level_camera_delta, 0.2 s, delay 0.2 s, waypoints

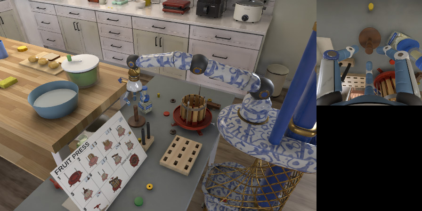R -143 765 1039, -5 100 -1, 81 5 58, 47, tips 0 -37 146, 25 14 146, -25 14 146. Base. Camera 1703, -1 61 79, 100 1 0

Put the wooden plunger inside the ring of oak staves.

R500504499500500501489t500506501i502501501m499501501 B500500500
